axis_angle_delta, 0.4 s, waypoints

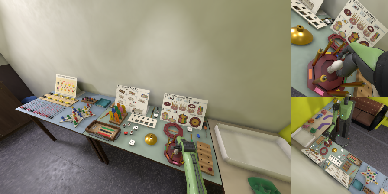R 543 -196 873, 0 0 -100, 99 -12 0, 20, tips 6 23 124, 23 70 126, 7 45 69, -10 42 62. Base. Camera 138 9 1609, 81 8 -58, 10 -99 0

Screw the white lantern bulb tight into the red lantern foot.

position: 0.0 0.0 0.0; gripper: 0.0; thumb: -0.1 2.0 -0.1; index: 0.3 -2.1 -0.4; middle: 0.0 0.0 0.0; ring: 0.0 0.0 0.0
base: 0.0 0.0 0.0
